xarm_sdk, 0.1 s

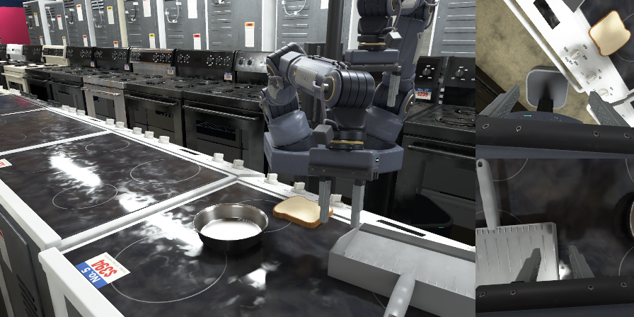R 738 -195 86, 27 -7 -96, -58 -81 -10, 44. L 443 -49 236, 0 0 -100, 0 -100 0, 110. Camera 1295 -395 394, -94 4 -33, 4 100 -1
right.set_servo_cartesian([738.1, -195.0, 86.0, -173.8, -15.0, -37.5])
right.set_gripper_position(340)
left.set_servo_cartesian([442.8, -48.7, 236.5, -179.9, 0.1, 0.0])
left.set_gripper_position(850)

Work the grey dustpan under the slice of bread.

right.set_servo_cartesian([745.4, -196.8, 61.8, -173.9, -14.9, -37.5])
left.set_servo_cartesian([442.7, -48.7, 236.5, -179.9, 0.1, 0.0])
